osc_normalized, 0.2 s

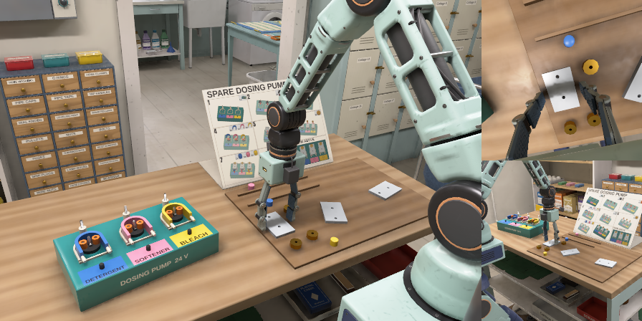R 479 26 35, 0 0 -100, 3 -100 0, 76. Base. Camera -208 512 635, 78 -43 -46, -47 -88 3

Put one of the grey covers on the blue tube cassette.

[-0.001, 0.000, -0.023, 0.000, 0.000, 0.000, -0.10, 0.000, 0.000, 0.000]
